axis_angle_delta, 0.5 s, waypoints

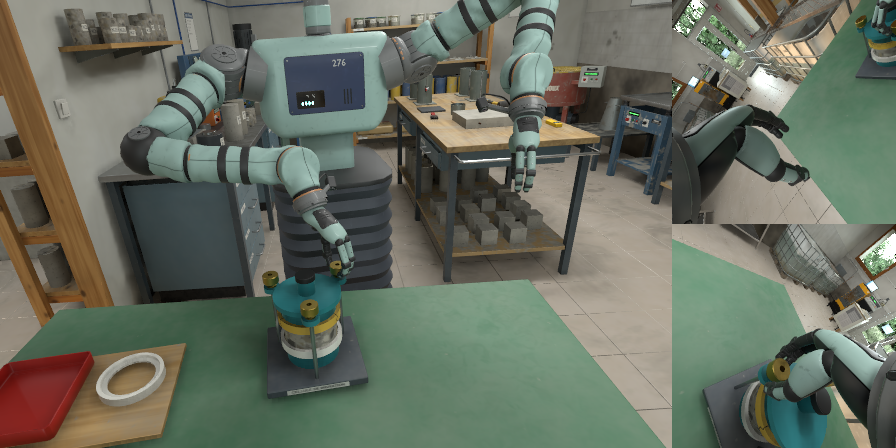R 425 -49 176, -2 0 -100, 90 44 -2, 32, tips 13 17 105, 21 61 105, 6 62 105. L 415 307 303, 0 0 -100, -94 33 0, 55, tips 13 -5 105, 20 -73 106, 5 -73 105. Base. Camera 1092 -128 574, -90 11 -42, 15 99 -7

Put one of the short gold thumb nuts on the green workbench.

right position: 0.0 0.2 0.2; rotation: -0.01 -0.03 -1.00 47.3; gripper: 3.1; thumb: 0.0 0.0 0.0; index: -0.1 -0.1 0.0; middle: -0.1 -0.1 0.0
left position: 0.0 0.2 0.0; rotation: -1.00 -0.02 -0.04 0.1; gripper: 5.5; thumb: 0.0 0.0 0.0; index: 0.0 0.0 0.0; middle: 0.0 -0.1 0.0
